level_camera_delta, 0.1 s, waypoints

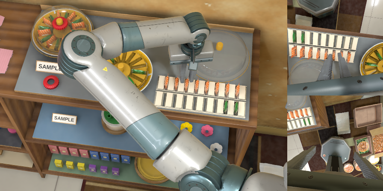R 427 1068 575, 0 100 0, 88 0 -47, 128. L 124 1286 829, -2 100 1, -99 -2 -12, 18. Base. Camera 2213, -1 86 51, 100 1 0

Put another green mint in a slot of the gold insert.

R499500500500500500500 L578506463499518498500 B500500500
